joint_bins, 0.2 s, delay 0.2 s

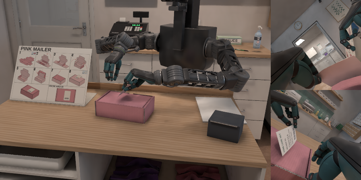R joints 85 39 -73 106 46 -75 58, 622 -89 141, 26 4 -97, 95 15 26, 30, tips 15 24 124, 24 69 125, 6 69 125, -10 40 66. L joints 70 37 -62 77 119 -27 -49, 717 64 149, 42 -58 -69, -38 58 -72, 0, tips 16 -40 124, 17 -51 125, 6 -45 63, -11 -44 55. Torso joints 217. Base. Camera 1605 759 547, -76 -55 -34, -59 81 0

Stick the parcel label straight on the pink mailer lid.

128 128 128 129 128 128 128 79 128 128 128 128 128 128 128 128 128 128 128 128 127 128 130 128 130 126 126 0 128 128 128 128 128 128 128 128 128 128 128 128 128 128 127 128
